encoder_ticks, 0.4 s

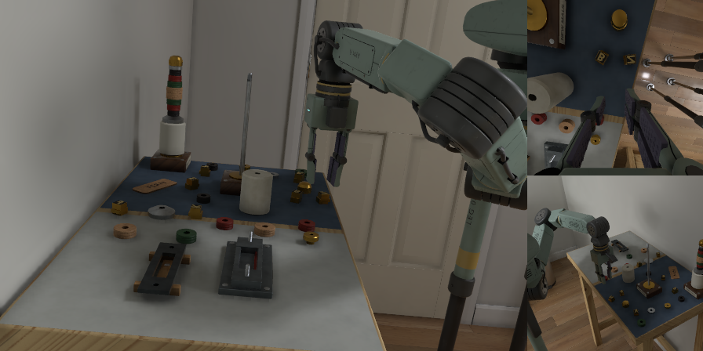R joints -36 111 64 129 57 95 5, 478 -187 942, 0 0 -100, -97 25 0, 32. Torso joints 572. Base. Camera 1009 644 1219, -42 -86 -28, -91 41 9
1635,3314,2771,3521,2693,3129,2100,32,572,0,0,2048

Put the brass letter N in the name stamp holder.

1772,3307,2784,3522,2708,3127,1888,32,573,0,0,2048
